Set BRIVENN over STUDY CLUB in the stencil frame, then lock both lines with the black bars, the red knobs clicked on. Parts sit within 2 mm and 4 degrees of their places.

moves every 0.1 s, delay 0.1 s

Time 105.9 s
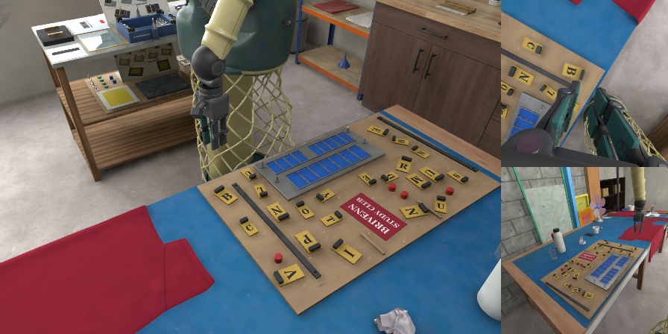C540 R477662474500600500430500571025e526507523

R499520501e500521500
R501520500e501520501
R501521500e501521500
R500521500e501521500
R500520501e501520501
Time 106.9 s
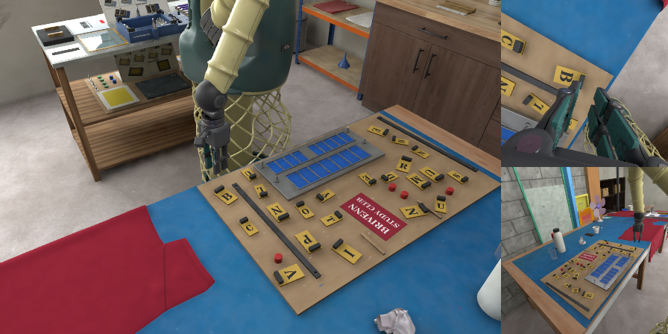C540 R477684474500600500430500571025e527529524

hold
hold
R500500500
hold
hold
R500503500
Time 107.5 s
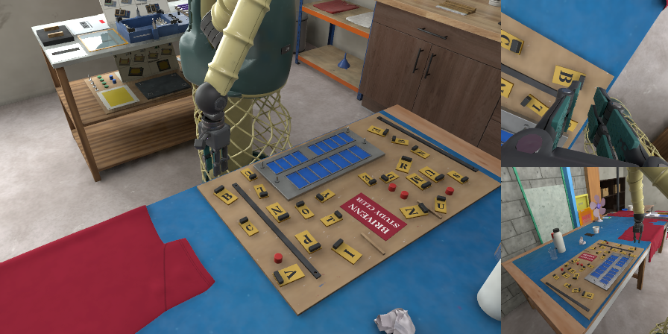C540 R477684474500600500430500571025e527530524

R501508499
R501514498
R502517497
R502518496
R502517496
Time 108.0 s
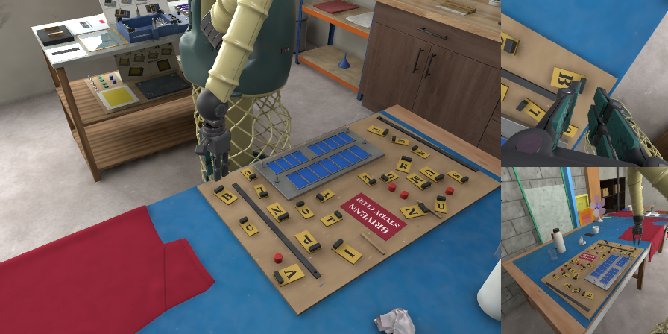C540 R477691473500600500430500571025e524534518

R501514498499500500500
R501509499
R501504500
hold
R500500501
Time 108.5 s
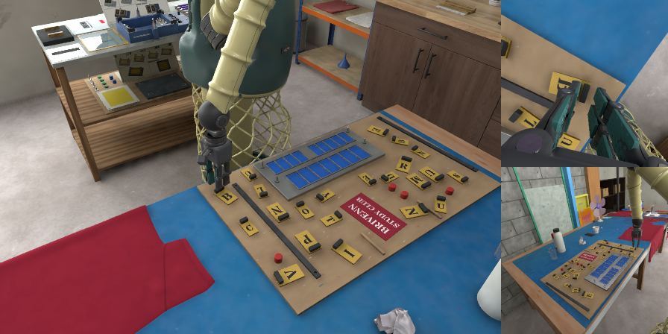C540 R478697472500600500430500571025e521535515

R499500501
R499500500
R500504500
R500509500500501501500
R500513499e500509490
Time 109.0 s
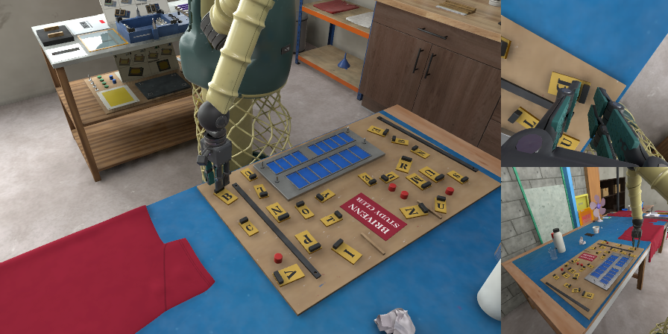C540 R478699472500600500430500571025e520537513

R500513500e496509489
R500511501e494506491
R500507500
R500503500
hold
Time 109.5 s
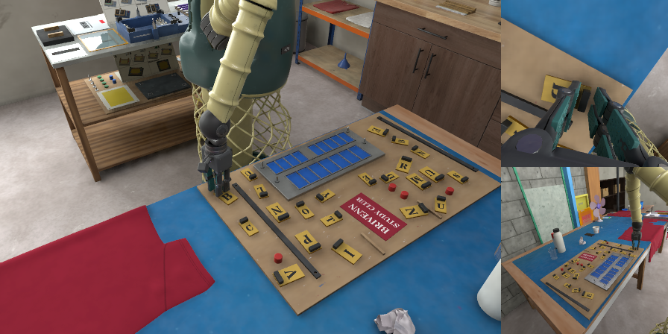C540 R478704472499600500430500572025e519540509

hold
R500499500500500500475
hold
hold
hold
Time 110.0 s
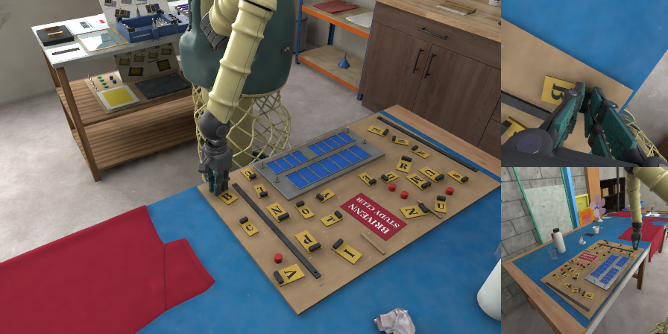C540 R477704472499600500430500572012e519540509

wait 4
R500499501
hold
hold
R500495501
R501490501
R505485502500497500500
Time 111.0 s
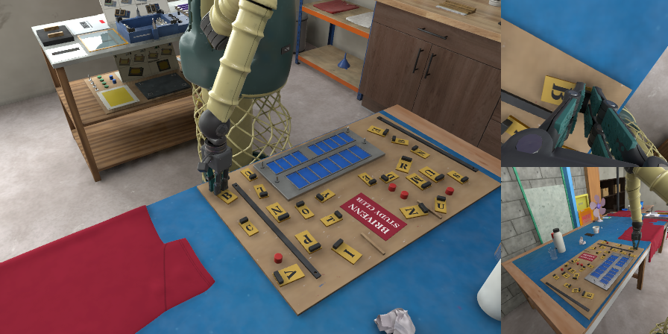C540 R477702472500600500430500572012e520538511

R511481504501492500500
R524480509501484500500
R538482513501475500500
R548488516501468500500e519486530
R555494518502463500500e518489528
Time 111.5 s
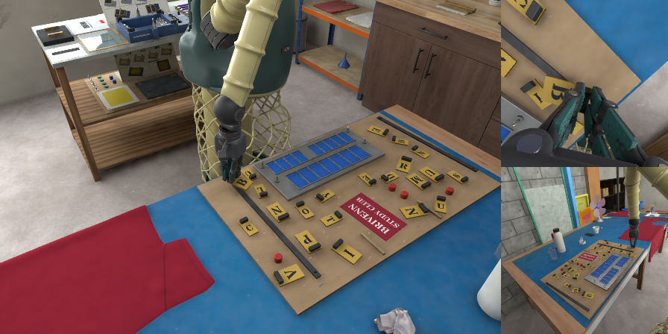C540 R493693477499600501409499541012e528531524

R557498519502462500500e517491525
R557499519502462500500e517493523
R558499519502461500500e516494523
R559500519501461500500e517496523
R558500519501462499500e518498523
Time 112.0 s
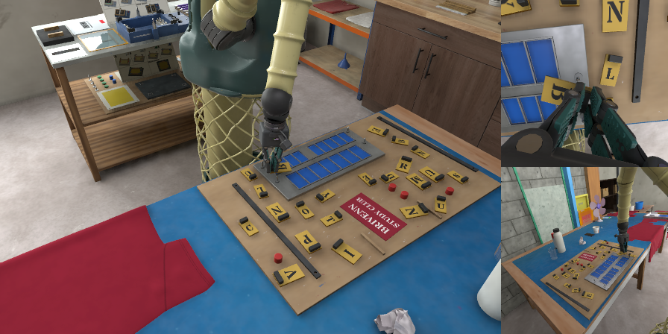C540 R528692489496600501408497461012e540527539

R557500519501462500500e517499523
R557500519501461500500e517500522
R558499518501461500500e517501521
R558500518501462500500
R558500518500462500500
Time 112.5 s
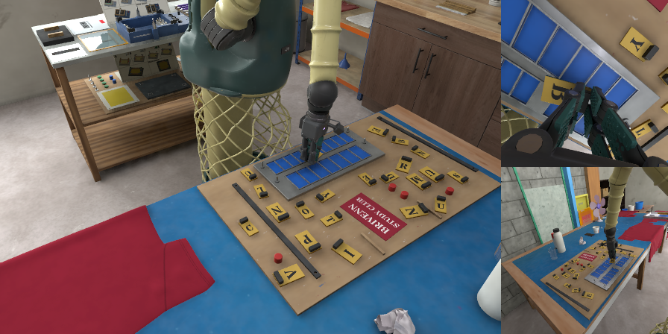C540 R560692499493600499459496409012e551528553

R557500519500462501500
R558500519500461501500
R558500519500461500500
R556500518500463500500e511505511
R550500516500467500500e510506509
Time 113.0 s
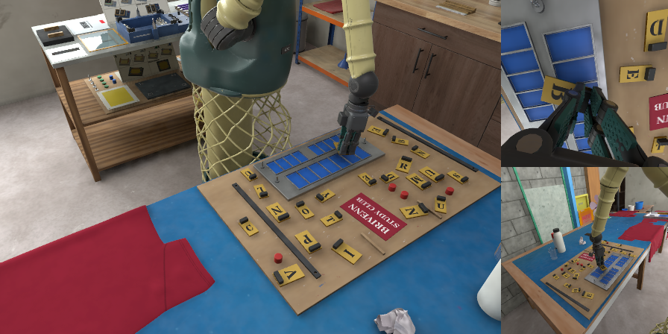C540 R591693510493600493530496405012e560531563

R542500514500472499500e507505504
R528502509500481499500
R515505504500489499500
R506506501
R502504500
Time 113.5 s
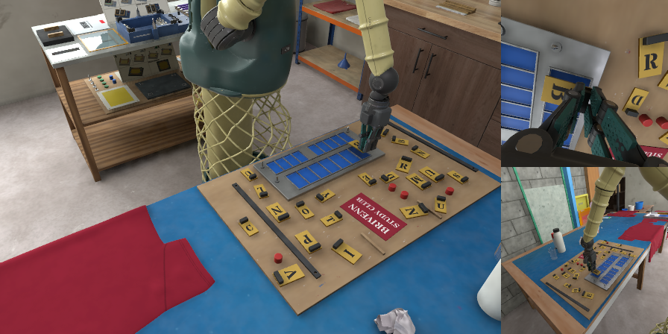C540 R602695513496600492554495416012e563534563

R500502501500500500500
hold
hold
R499499499
hold
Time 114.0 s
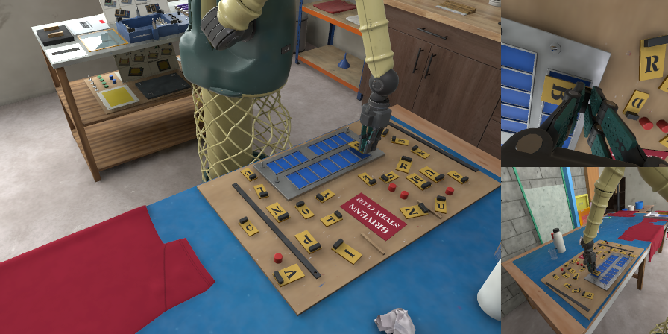C540 R602695513496600492554495416012e563534563

hold
R501505501
R501509501
R501510500
R500507500
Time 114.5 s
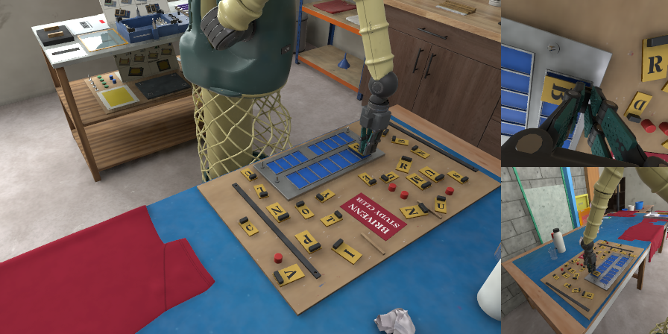C540 R602698513496600492554495416012e565536562

R500505500
R500503501
R500501503
R501502505
R501503504503500499500
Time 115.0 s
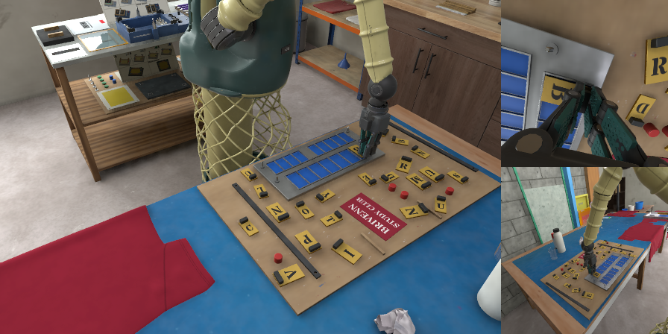C540 R603700514496600492554495416012e566537562

R500504501506500497500
R499504500506500497500
R499504500505500497500
hold
R500502501501500500500
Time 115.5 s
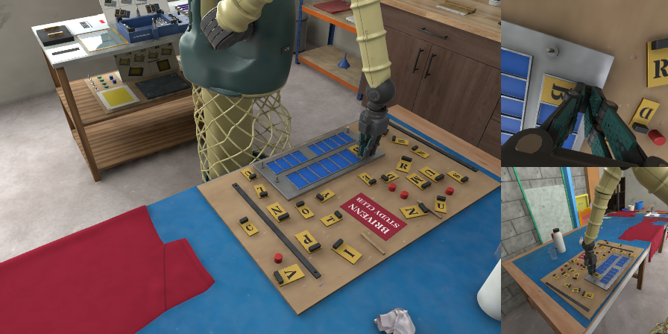C540 R602701514501600500554499416012e560537550

R500502501
R499502500
R499502500500500500510
hold
hold
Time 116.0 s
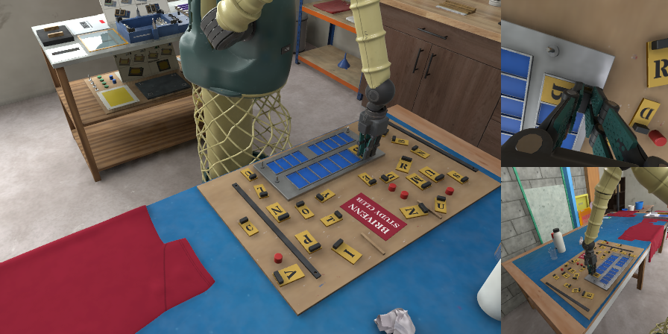C540 R602701514501600500554499416022e560537549

hold
hold
hold
R500497501
R500492501500501500500
R503487500500503500500
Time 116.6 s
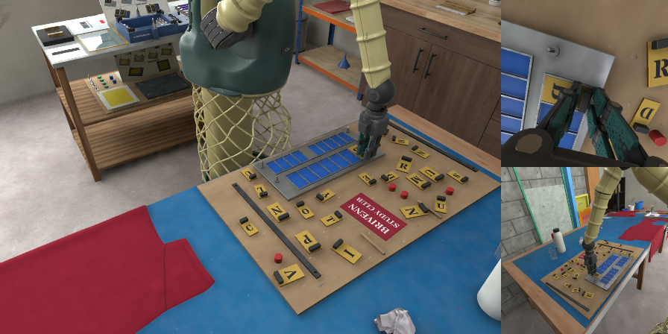C540 R602700514501600500554500416022e559536550

R509484500500506500503
R519486499500515500500
R528491498500524500500
R537496497500531500500
R542499495500536500500e524518515
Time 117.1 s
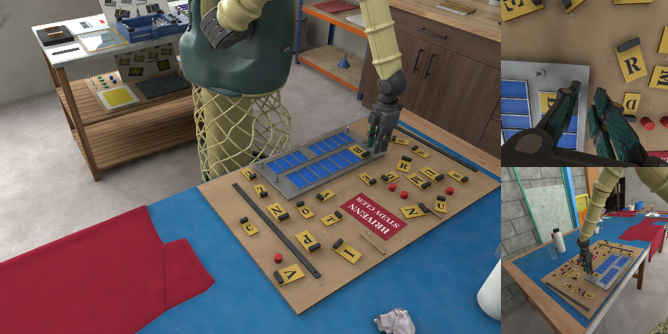C540 R614694513501600500521500402025e566537561

R543500495500538500500e517518501
R541501495500538500500e513517494
R537502497500533500500e511516493
R530504499500526500500e510515494
R519504499500516499500e506510494
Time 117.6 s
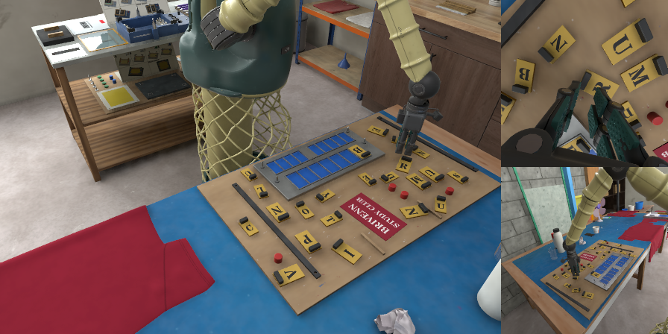C540 R637695511499600500455500411025e574547560

R509504499500508499500e502505494
Re500502496
hold
R500500501500500500500
hold
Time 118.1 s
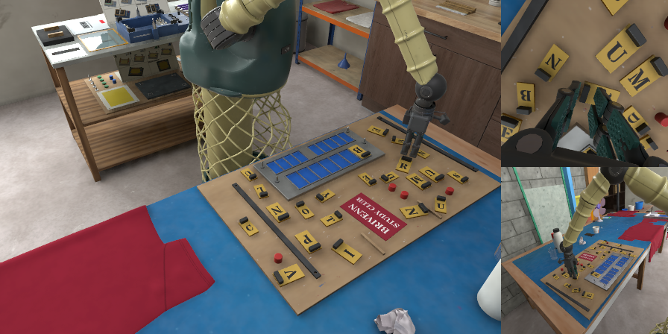C540 R638696511500600500451500413025e574548558

R500501500
R499505499
R499510498
R500514499
R500515499
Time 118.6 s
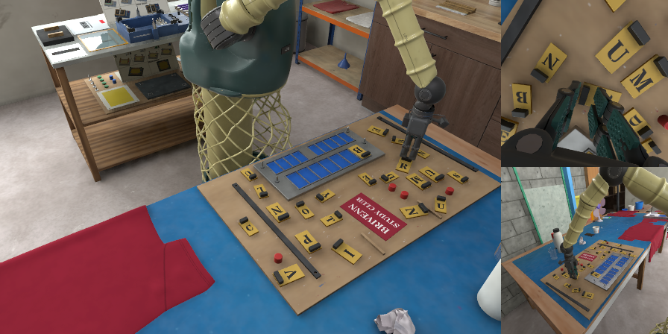C540 R638700510500600500451500413025e576551557

R500512500
R500508500
hold
hold
R501500501500500500475
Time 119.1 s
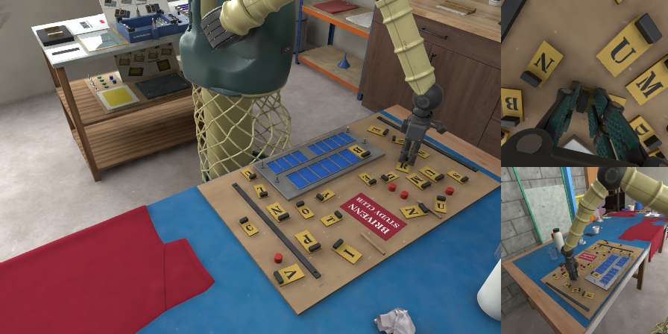C540 R638704510500600500451500413025e577553556

hold
R500500501
hold
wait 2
R500495500
R500490500500501500500
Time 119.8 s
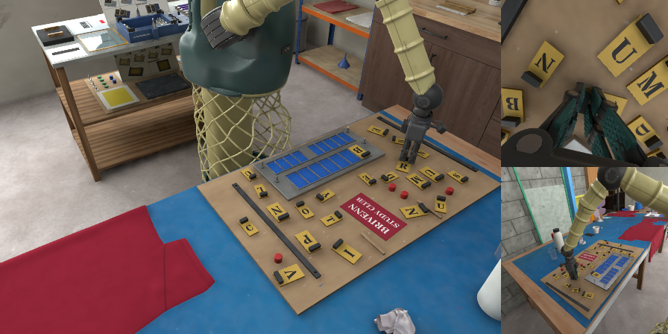C540 R638704510500600500451500413012e577553556

R498484500500504500500e491489499
R494481500500507500500e486485496
R487481499500516499500e487482503
R481482498500525499500
R475488499500532499500e492484513
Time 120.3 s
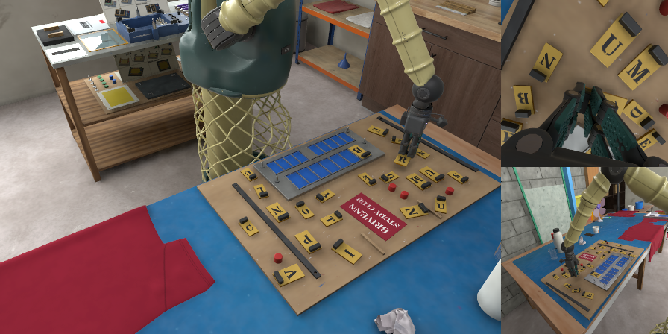C540 R634695510501600500435501424012e571545558

R472494499499536499500e491486509
R470498497499538499500e492488507
R470499497499539499500e494489507
R470499498499539499500e495491508
R471499498499538500500e496492510
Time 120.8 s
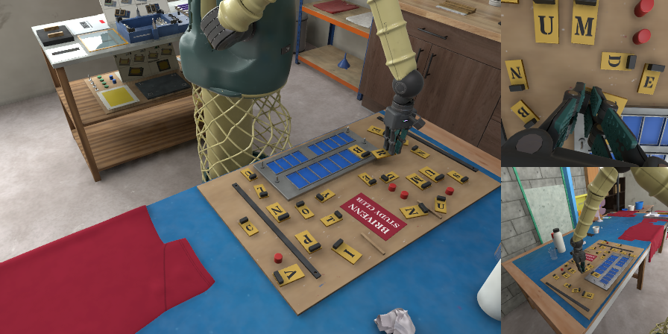C540 R616692508503600497400503492012e567538562

R471500498499538500500e496493508
R470500498498539500500e498494510
R469500498498539500500e498494509
R471499498498537501500e497495506
R474499498499534501500e496496503
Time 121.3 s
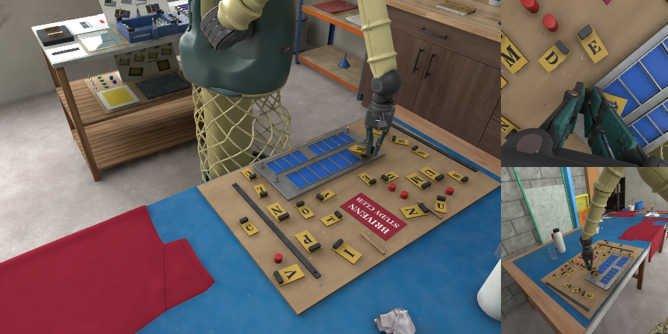C540 R600692507499600492421504561012e564534566

R478501499499529500500e499498504
R485503500499520500500e501500502
R491505500499512501500e502502498
R496506500e501503495
R499505500e499502494
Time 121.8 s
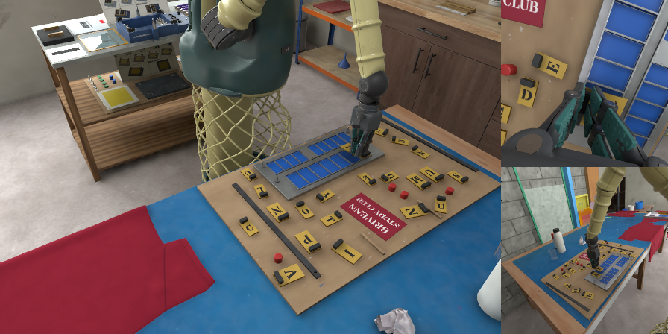C540 R593694507496600492446505584012e564534565

R499502500500500500500
hold
R501499500
hold
hold
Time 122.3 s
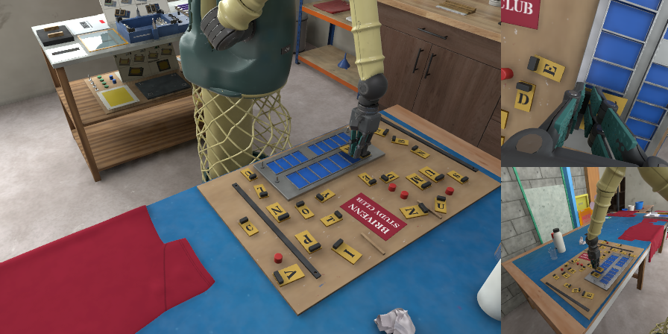C540 R592695507496600492446505584012e564534564

hold
R499505501
R498510501
R499511500
R499508500
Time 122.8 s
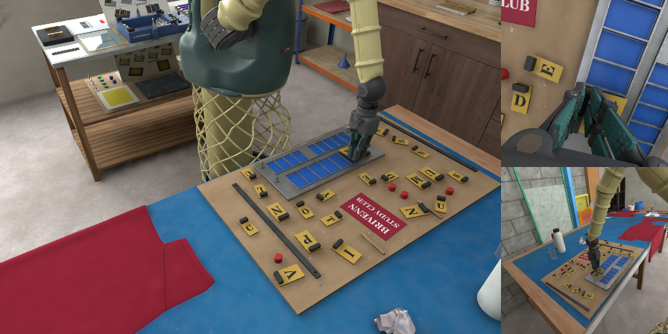C540 R592699507496600492446505584012e565536562

R499505501
R500502501
R501502503
R501502504
R501503503502500499500
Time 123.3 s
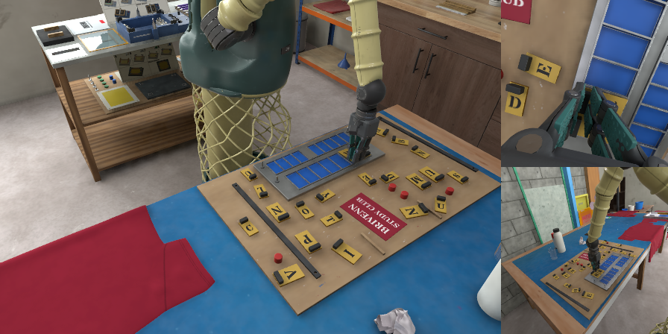C540 R592700507496600492446505584012e566537562

R499503501505500497500
R499504500507500497500
R499505500506500498500
hold
hold
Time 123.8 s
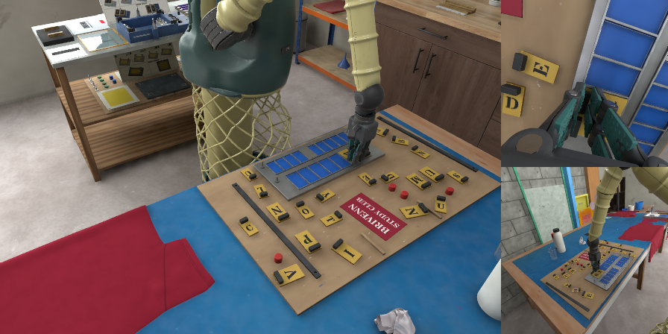C540 R592701507500600500446500584012e560537551

R500503501500500500510
R499503501
hold
hold
hold
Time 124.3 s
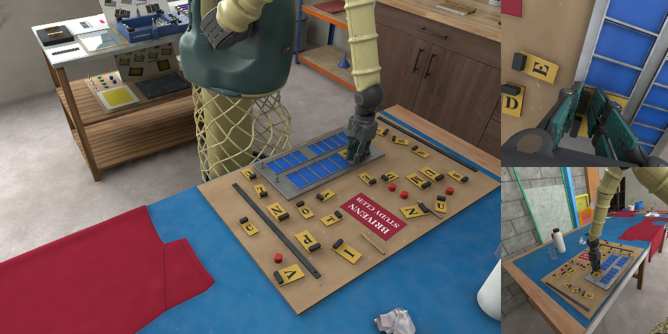C540 R592701507500600500446501584021e560537551

hold
R499498500
R499494500
R499487496
R497483490500500500503
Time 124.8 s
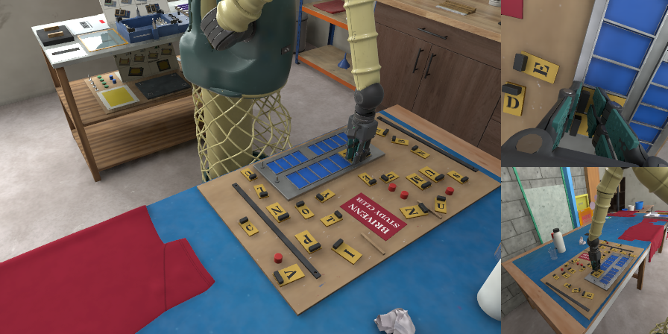C540 R591697506500600500446500584022e559535552

R493485476500498500500
R488490462501497501500
R483496450501497501500
R480499442500496500500
R479500439499496500500
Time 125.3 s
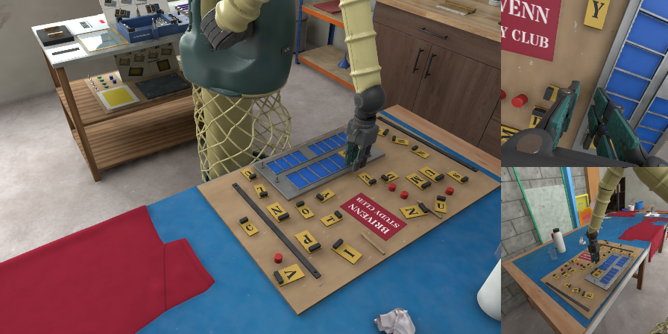C540 R583694480500600501441499581025e551536540

R479499439499496500500e480512460
R480500439499496500500
R479500438499496500500
R478501439499496500500
R479500439499497500500
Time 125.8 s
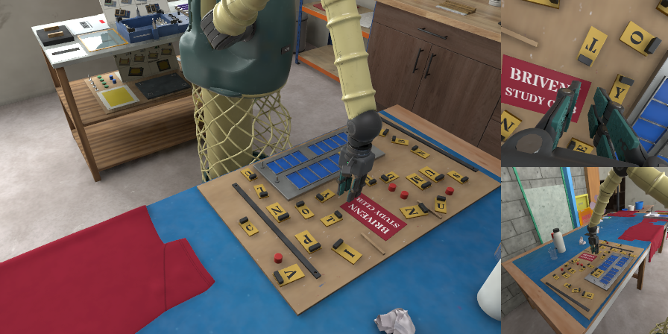C540 R572694446500600501435500576025e540544518

R480500440499496500500
R481500442499496500500
R483502450499497500500
R487503460499497500500
R492503475
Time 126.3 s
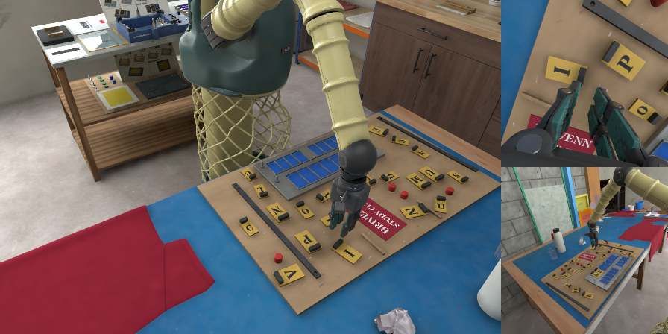C540 R563695420500600501431499572025e531556502

R497503489
R500501497
hold
hold
R501499501
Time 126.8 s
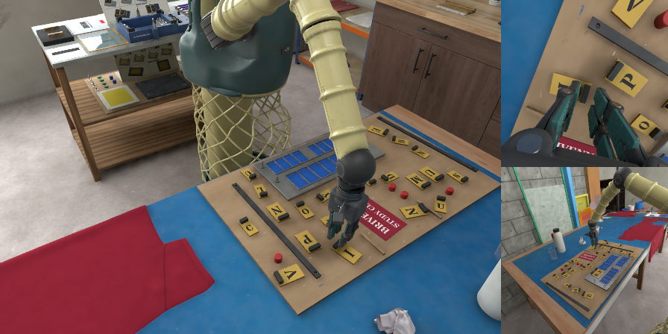C540 R562696417500600500430500572025e530558500

hold
R502499501
hold
hold
hold
R499505501
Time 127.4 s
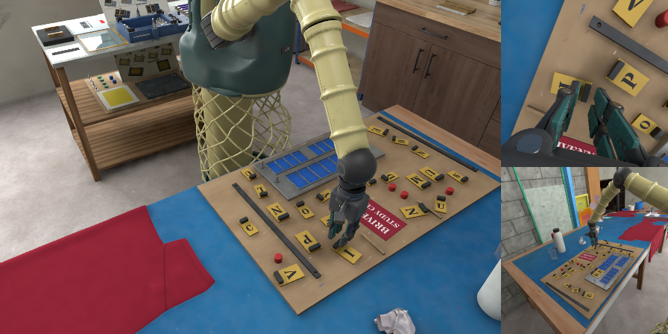C540 R563695417500600500430500572025e531558500

R499510502500499500500
R499514502
R500515501e498509493
R500512501
R500508500
